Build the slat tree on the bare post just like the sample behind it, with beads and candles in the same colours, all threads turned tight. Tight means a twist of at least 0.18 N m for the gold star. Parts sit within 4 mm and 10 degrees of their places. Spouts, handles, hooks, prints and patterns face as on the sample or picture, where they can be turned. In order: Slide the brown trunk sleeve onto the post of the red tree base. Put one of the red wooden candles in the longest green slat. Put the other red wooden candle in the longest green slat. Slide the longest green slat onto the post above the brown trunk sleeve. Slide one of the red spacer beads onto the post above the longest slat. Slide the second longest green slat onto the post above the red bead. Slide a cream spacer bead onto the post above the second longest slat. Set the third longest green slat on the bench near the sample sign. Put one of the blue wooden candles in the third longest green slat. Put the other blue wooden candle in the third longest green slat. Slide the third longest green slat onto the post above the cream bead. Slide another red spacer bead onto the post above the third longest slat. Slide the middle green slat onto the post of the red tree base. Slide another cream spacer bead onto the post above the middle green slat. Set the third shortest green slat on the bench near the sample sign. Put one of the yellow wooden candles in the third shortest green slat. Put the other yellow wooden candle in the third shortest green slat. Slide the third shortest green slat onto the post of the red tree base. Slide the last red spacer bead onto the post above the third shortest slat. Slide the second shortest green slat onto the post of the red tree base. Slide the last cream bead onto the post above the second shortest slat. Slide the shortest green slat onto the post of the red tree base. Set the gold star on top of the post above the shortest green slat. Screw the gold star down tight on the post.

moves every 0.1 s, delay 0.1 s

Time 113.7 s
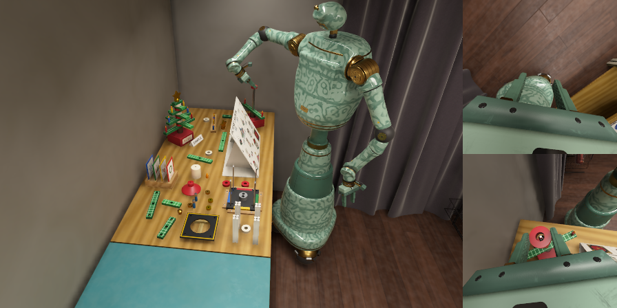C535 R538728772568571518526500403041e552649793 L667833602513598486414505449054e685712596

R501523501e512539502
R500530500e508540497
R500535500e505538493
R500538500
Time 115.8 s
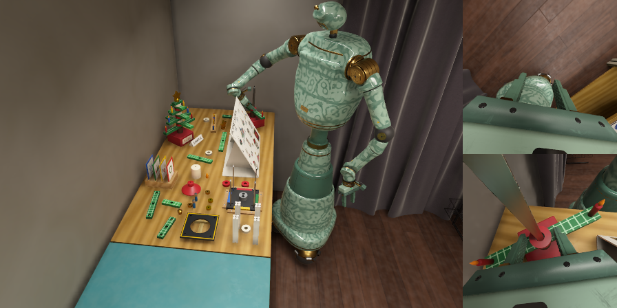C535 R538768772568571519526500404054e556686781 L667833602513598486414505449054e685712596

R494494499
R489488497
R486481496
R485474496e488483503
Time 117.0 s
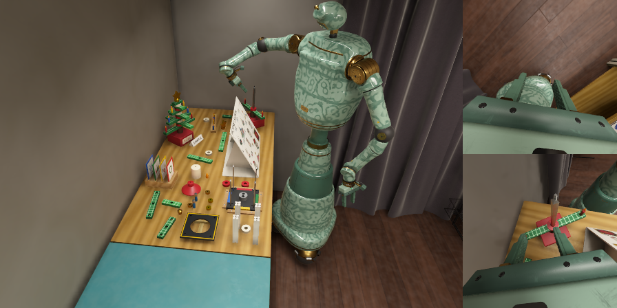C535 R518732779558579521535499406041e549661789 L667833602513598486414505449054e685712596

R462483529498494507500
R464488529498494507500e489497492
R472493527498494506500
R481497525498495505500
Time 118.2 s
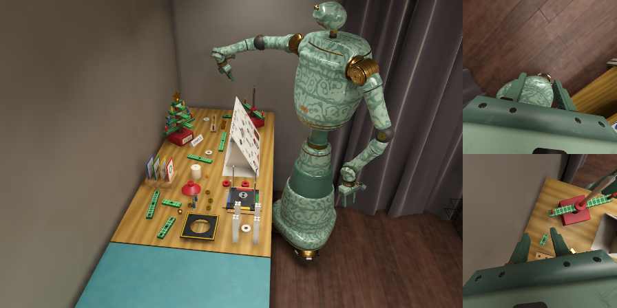C535 R499726798543587523547500412041e545659786 L667833602513598486414505449054e685712596

B500500521
B500500533
B500501544
B500501554
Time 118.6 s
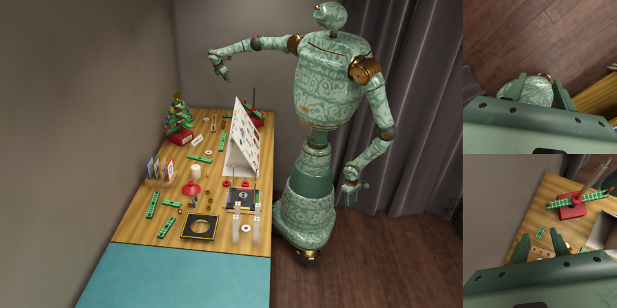C535 R491726788541587526553500415041e539659781 L673833605514598487418505443054e690712599

B500500562
B500500569
B500501574
R500500500 B499501578
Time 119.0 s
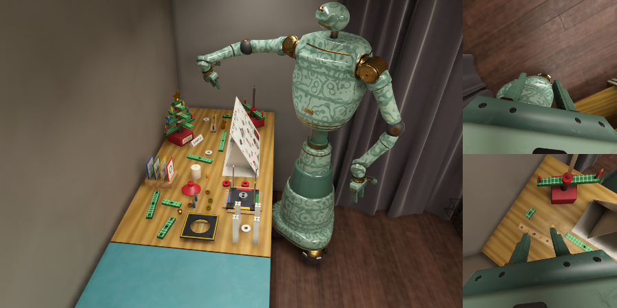C535 R470726755535587535570500429041e518659757 L688832616517598491432505427054e707712615

B499501580
B500501580
B500500578
B500500575
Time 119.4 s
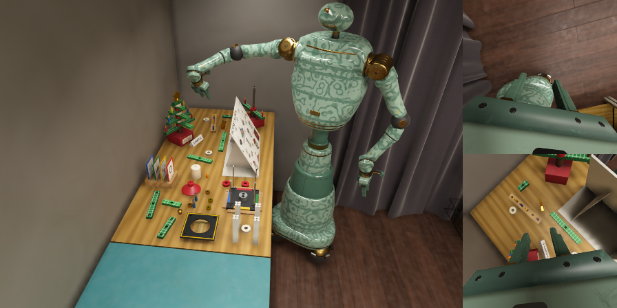C535 R457726715526587542585500447041e503659728 L701833630518598495451505413054e720712634

B500501570
B500501563
B500500554
B500500546
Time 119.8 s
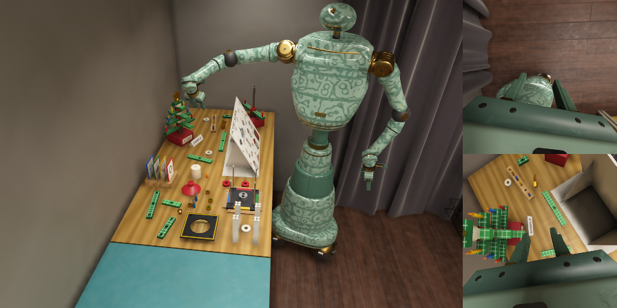C535 R454726682517587546593500464041e496659703 L709833644519598498469505405054e727712652

B500501535
B500501524
B500500512
hold
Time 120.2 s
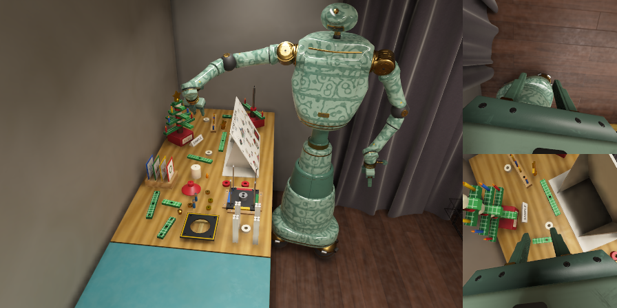C535 R454726668514587547596500472041e495659692 L712833650519598500476505403054e729712659

hold
hold
hold
R501500501
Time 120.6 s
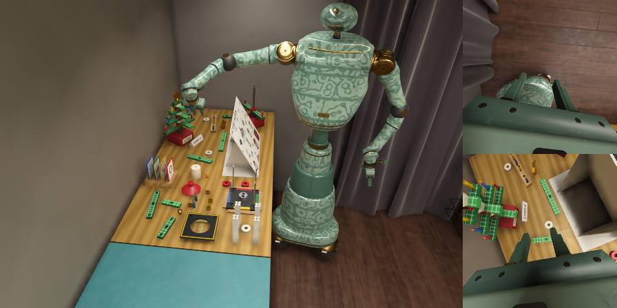C535 R454726668514587547596500472041e495659692 L712833650519598500476505403054e729712659

R503503505499499500500
R507506511498498501500
R514512519496497502500
R521517523494495502500
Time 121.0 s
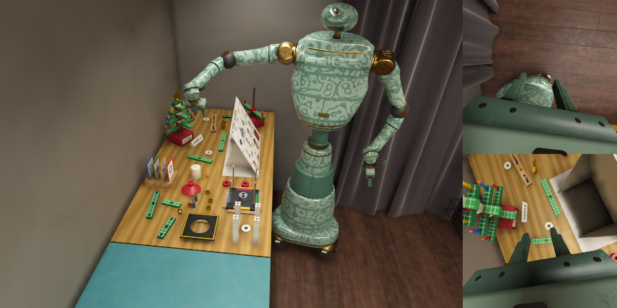C535 R457729673511589545597501474041e495654699 L712833650519598500476505403054e728712659

R528524524493494501500
R532530524492494501500
R532535523492495501500
R530537521492495501500
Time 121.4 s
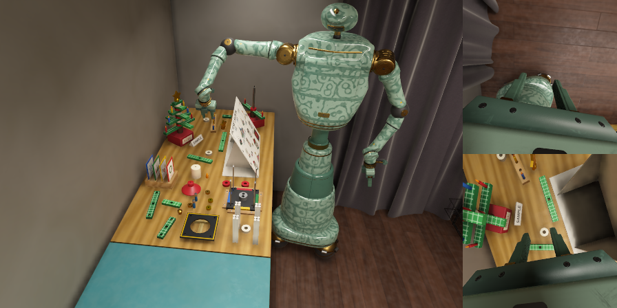C535 R469741683506593536599500483041e495639704 L712833650519598500476505403054e729712659

R526541519492494501500
R523545516493494501500
R519548513495496501500
R515550510496497500500
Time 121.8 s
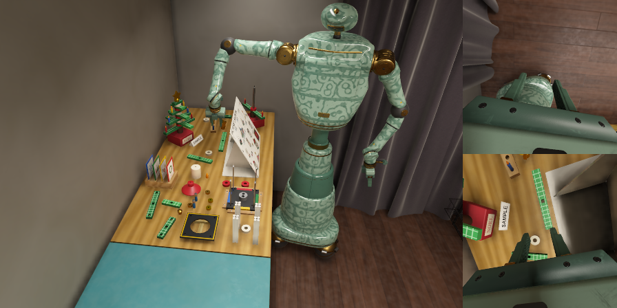C535 R479760690503596528600500490041e495644705 L712833650519598500476505403054e729712659

R511551507
R509550506
R505544504
R503536502500500501500
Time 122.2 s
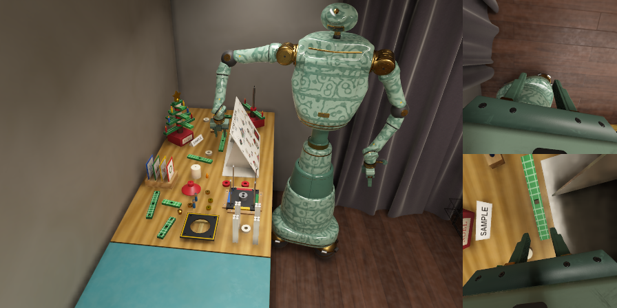C535 R483781693503597526600499492041e497662704 L712833650519598500476505403054e729712659

R501526501
R500517500
R500508500
hold
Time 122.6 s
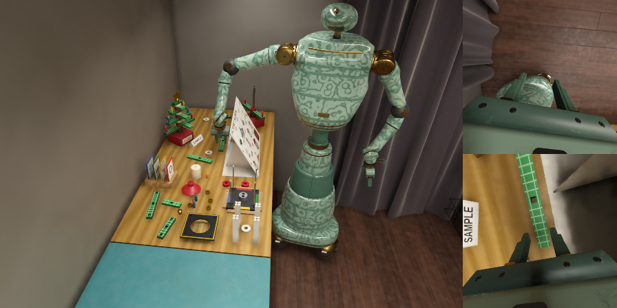C535 R484790693502597526600500492041e499670703 L712833650519598500476505403054e729712659

hold
hold
hold
Re498497494
Re496496490
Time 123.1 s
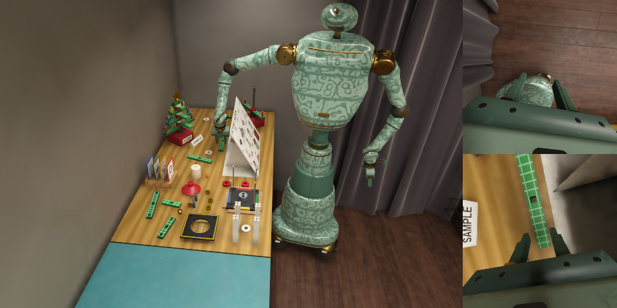C535 R484790694502597526600500492041e499670702 L712833650519598500476505403054e728712659

R499499499
Re497497491
Re497496489
Re497497489
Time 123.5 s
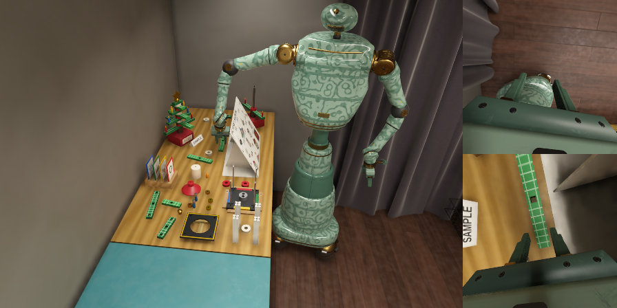C535 R484789694502597526600500492041e497668698 L712833651519598500476505403054e729712659

Re498496491
R500500499e498497490
Re498498490
R500500500e498498488
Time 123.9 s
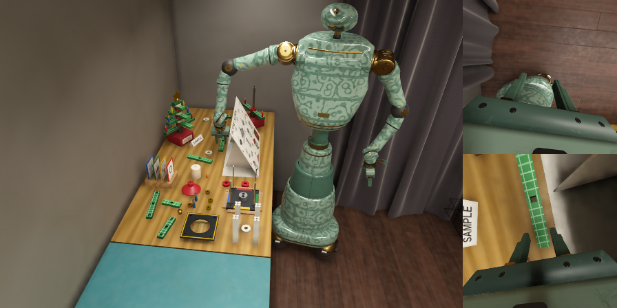C535 R483790693502597526600500492041e497667694 L712833650519598500476505403054e729712659

Re498498487
Re499497488
hold
hold
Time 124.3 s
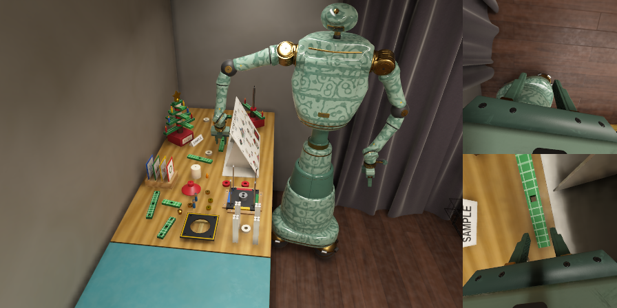C535 R483790693502597526600500492041e496666689 L712833650519598500476505403054e728712659

hold
hold
R501501502501500500500
R501503504503499500500
R502505506505499499500
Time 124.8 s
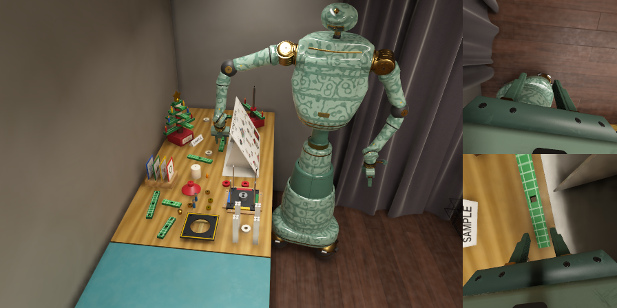C535 R484790694502596527600500492041e496667689 L712833650519598500476505403054e728712659

R502507506506500499500
R502510504504500500500
R501513502502500500500e505516498
R501513501
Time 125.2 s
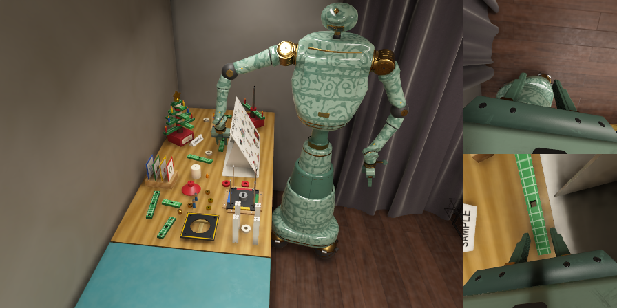C535 R484794696503594533600500493041e498672686 L712833650519598500476505403054e728712659

R500511502
R500506500
hold
hold
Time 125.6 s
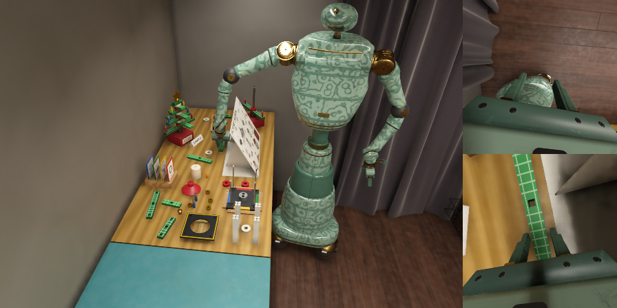C535 R484797696503594534600500492041e499676686 L712833650519598500476505403054e729712659

R500500500500500500460
hold
hold
hold
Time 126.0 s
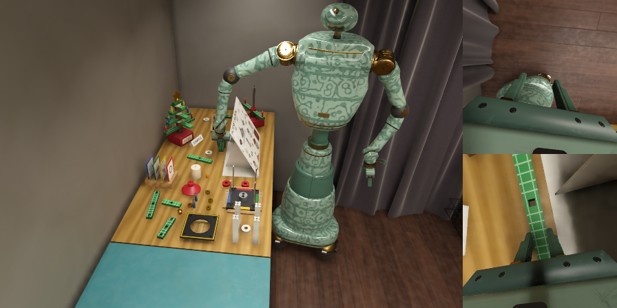C535 R484798696503594534600500492028e499676686 L712833650519598500476505403054e729712659

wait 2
R500491500
R500480500
R500466500e490468521
R499455500e491461532
R497447498
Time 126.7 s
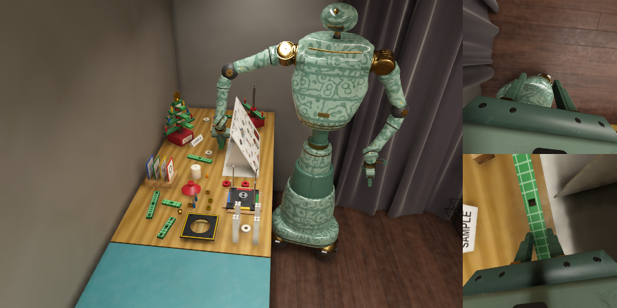C535 R484787696503594534600500492028e496663694 L712833650519598500476505403054e728712659

R495444497
R493443494501499500500
R491444493
R488445490500499499500
